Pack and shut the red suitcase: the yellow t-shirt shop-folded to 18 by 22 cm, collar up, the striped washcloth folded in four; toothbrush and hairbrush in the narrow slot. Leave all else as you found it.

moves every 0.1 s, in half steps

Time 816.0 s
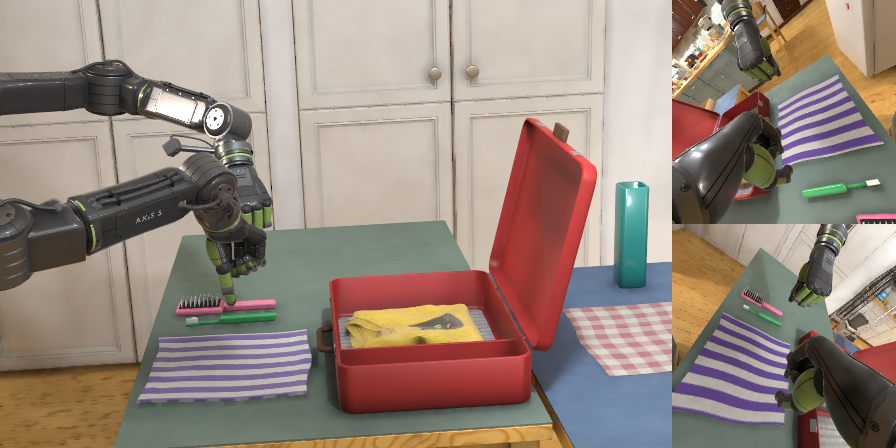C517 R454641617500600500519500598000t507524624i520535572m505536572r491533567l480533563e394596545 L451641668500600500471500596000t508474623i520465572m506464572r491467567l480466563e386579735

R515508485502522500500i501525549m499534553r497537554l494531545 L514508490498478500500i501476550m498466553r497463554l493469545
R520512481502526500500i501535548l492539542 L518510489498474500500i501465549l492461542
R522510482502526500500t502499500i501533528 L518510489498474500500t502502500
R522510482502526500500 L520510490498474500500
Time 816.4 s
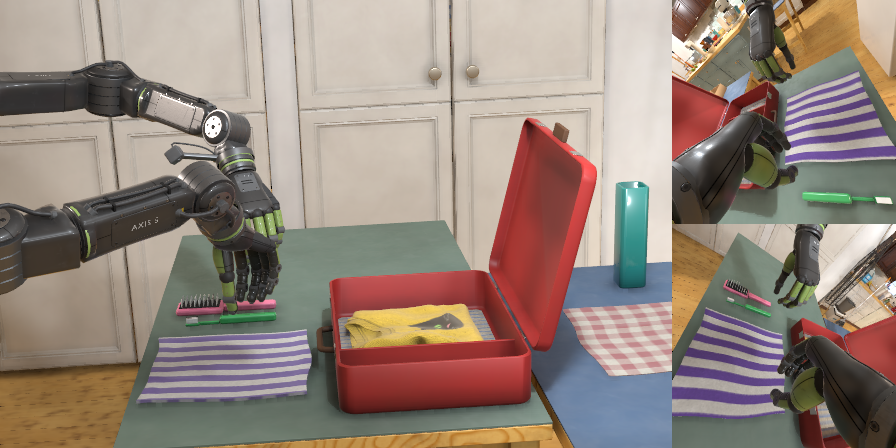C517 R458643613499600502536499593028t515523624i521565624m504568625r488568621l473568609e393597543 L455643666500600499454501589029t515478625i521435624m504432625r488433621l473432609e387579733

R520512481502526500500t500495500i500505502m500502501 L518510489498474500500t500506500
R520512481502524500500t501503499i500497500m500498500 L518508489498474500500t501496499i500503499m501502499
R519510483502524500500t500502500i501500500m499500500 L518510489498474500500t500497500i500499500m501500500
R519510483502526498500t501509499i500496499m500498499 L518510489498472500500t501490498i500503499m500502499e512490482
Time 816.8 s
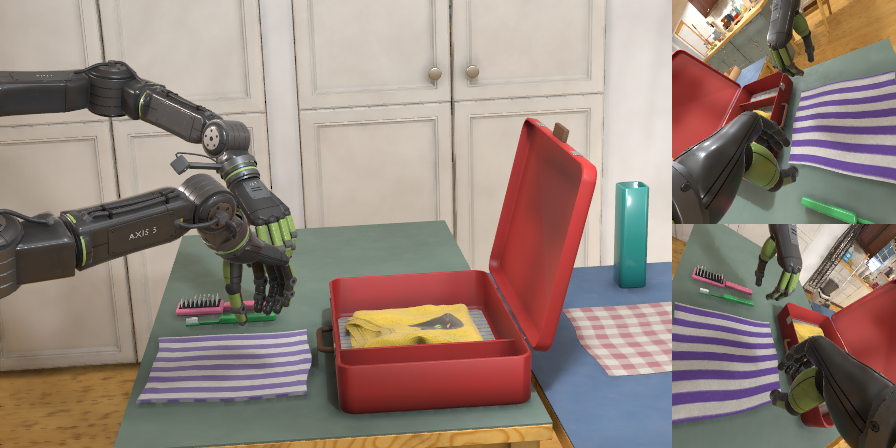C517 R462646610499600503551498586031t515523624i521568625m504569625r488570621l472571609e392598542 L459646664500600498440502580031t515479624i521433625m504431625r488431621l473428609e389579731

R519512485500526500500t500501500i500502500m500501500 L516510489498474500500t500499500i500498500m500499500e512486480
R516512491500524500500 L516512493498474500500
R515512499502524500500 L515512497498474500500m500499501
R511518504502526500500 L512518500500474500500
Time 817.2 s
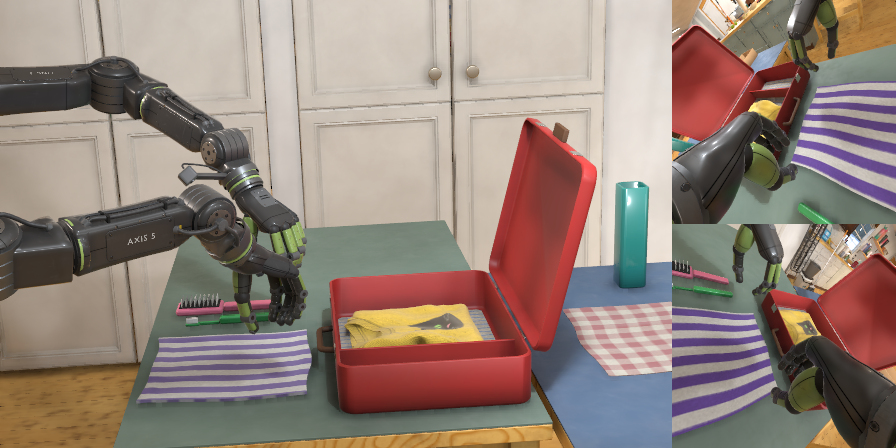C517 R467649607500600504566497575028t515526624i521569625m504569625r488570621l472572609e391599542 L464649662500600496425503566029t515475624i521432625m504431625r488430621l473428609e391576727

R511516504500526500500 L512516500500474500500
R511516504500526502500 L511516498500474500500
R512516502500526502500 L512516500498474500500
R514516503500526500500 L512514500498474502500
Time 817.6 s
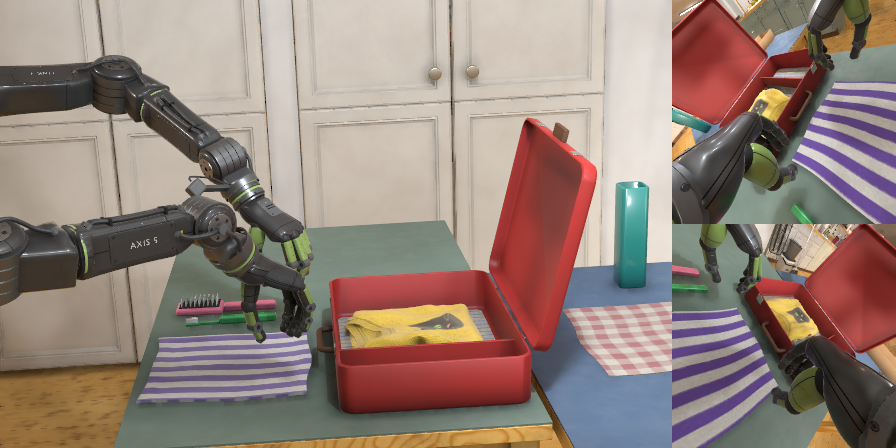C517 R470654608499600505581498558029t515525624i521569625m504569625r488570621l472572609e392601544 L467653662501600495412503548030t515476624i521431625m504431625r488430621l473428609e393576723

R513514505500526500500 L512516500500474502500
R511514504500524500500 L513516498500474500500e509504475
R510516502500524500500e507504516 L511518498498476500500e509508475
R506522503500518500500 L508520500500482500500
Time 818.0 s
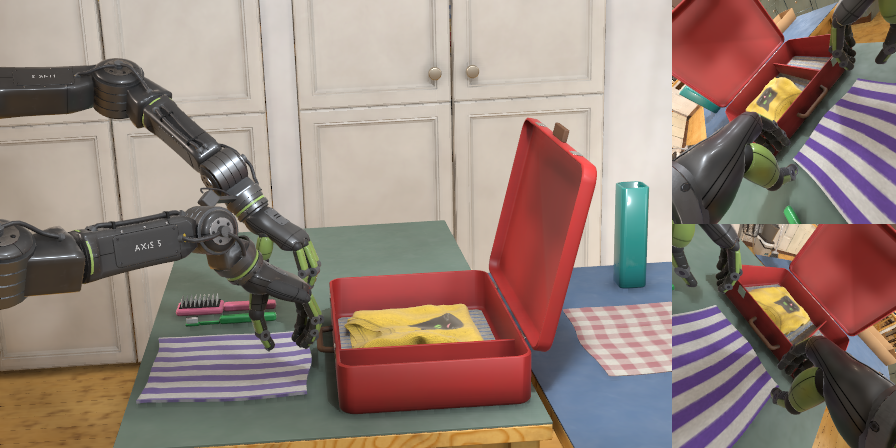C517 R473658609500600505591498542029t515525624i521569625m504569625r488570621l472572609e393603547 L470657662501600495405502530030t515476624i521431625m504431625r488430621l473428609e395577719

R506524503500510500500 L504524501500490500500
R502528502500508500500 L502526500500492500500
R502526502500508500500 L502526498500492500500
R502526502500508500500 L502526498500492500500
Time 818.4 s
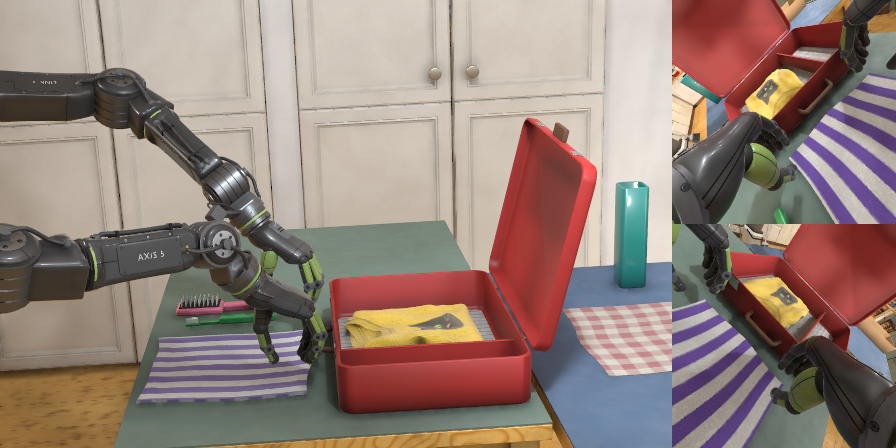C517 R475664609500600506594498535029t515525624i521569625m504569625r488570621l472572609e393605549 L472663662501600495403502523030t515476624i521431625m504431625r488430621l473428609e396581715

R502524502500508500500 L500524498500494500500
R500514502 L498514500500496500500
hold
L498498502
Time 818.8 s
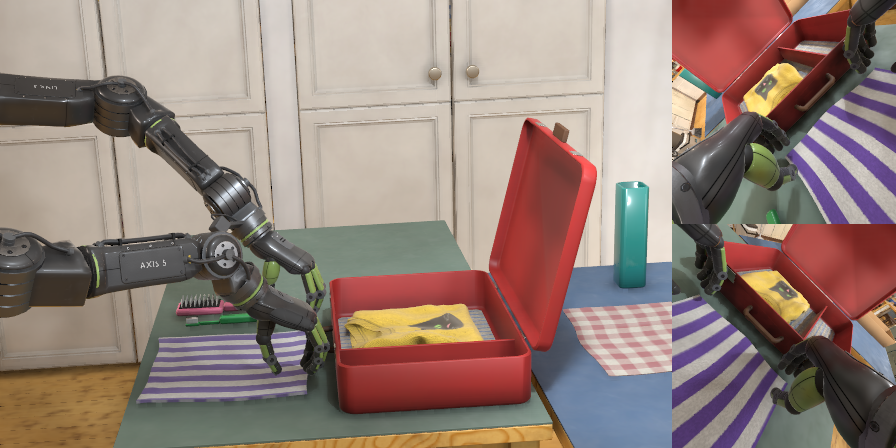C517 R475667609500600506595499532029t515525624i521569625m504569625r488570621l472572609e393607551 L472667661500600495402501520030t515476624i521431625m504431625r488430621l473428609e396584714

hold
R498498500 L498500500
R496506501 L496506497
R491514502 L495514495
R489516502 L495518493
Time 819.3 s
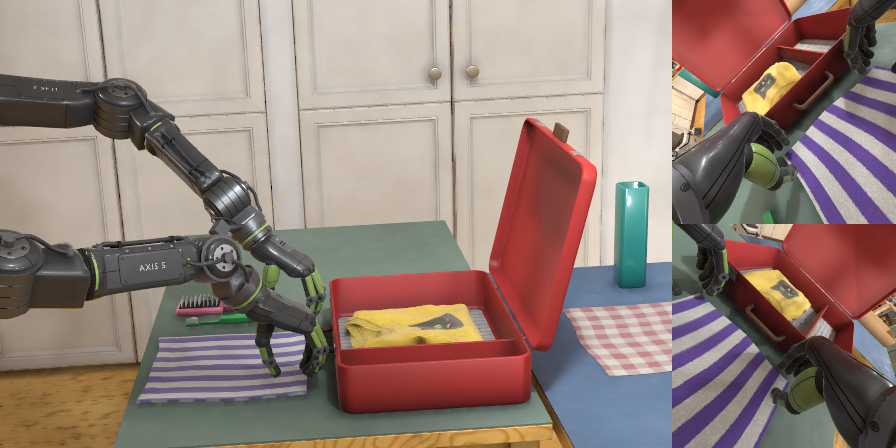C517 R475669609500600506595498532029t515525624i521569625m504569625r488570621l472572609e392608551 L472669661500600495402501520030t515476624i521431625m504431625r488430621l473428609e396585713

R490514500498500500500 L497516493
R492508500 L496508497
hold
hold
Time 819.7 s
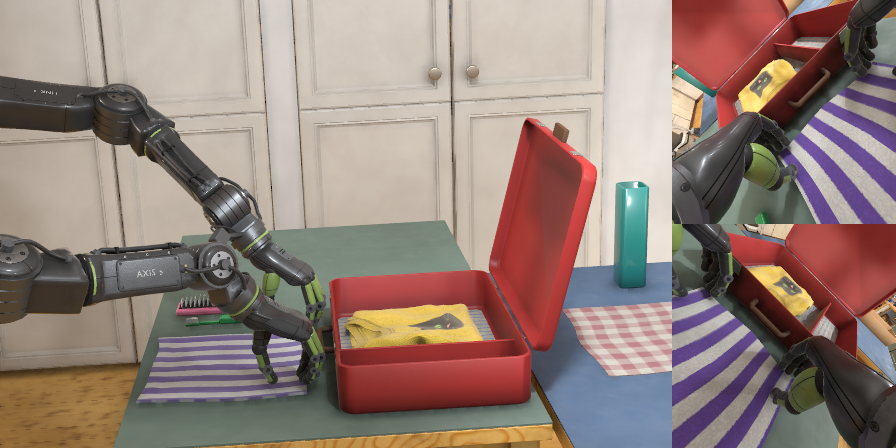C517 R473671610500600505595499532029t515525624i521569625m504569625r488570621l472572609e392609551 L472671660501600495402502520030t515476624i521431625m504431625r488430621l473428609e396587712

hold
R498502500 L498504500
R498508500 L498508500
R498510500 L496510499
R498508500 L498508502
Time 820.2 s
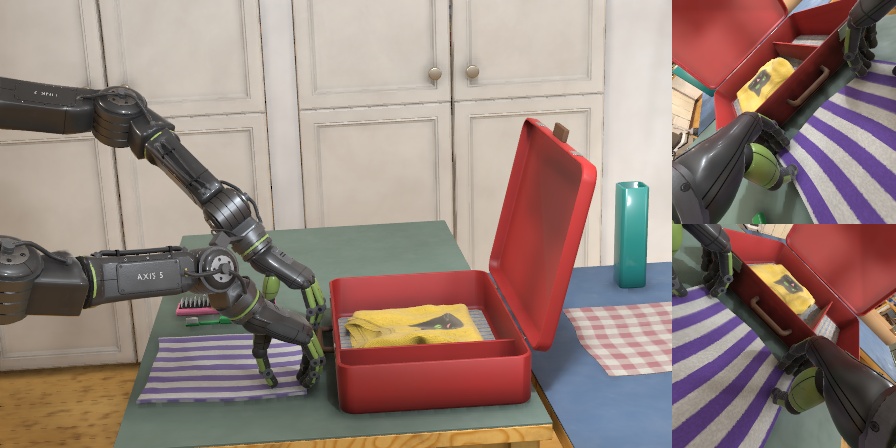C517 R473673609500600505595499532029t515525624i521569625m504569625r488570621l472572609e392610552 L472673660500600495402501520030t515476624i521431625m504431625r488430621l473428609e396588711

L498506502
hold
Rt500499501
Lm500499500
Rt500504500i500495500m500495500r500496500l500495500 Lt499496501i500503501m500505500r500504500l500505500
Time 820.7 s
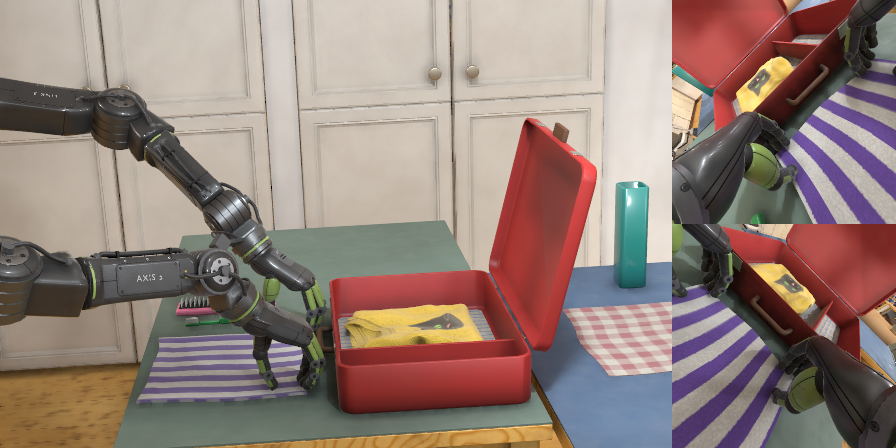C517 R473673609500600505595498532029t515525624i521569625m504569625r488570621l472572609e392610552 L472674660501600495402502520030t515476624i521431625m504431625r488430621l473428609e396589711

Rt500505500 L496502501
R496500501t500505500i500495500m500495500r500496500l500495500 L494502501t500495500i500504500r500504500l500505500e503498494
R494502499t500505500i500495500m500495500r500496500l500495500 L493502503t500493500i500506500m500505500r500504500l500505500
R494502499t500505500i500495500m500495500r500496500l500495500 L493502503t500493500i500506500m500505500r500504500l500505500
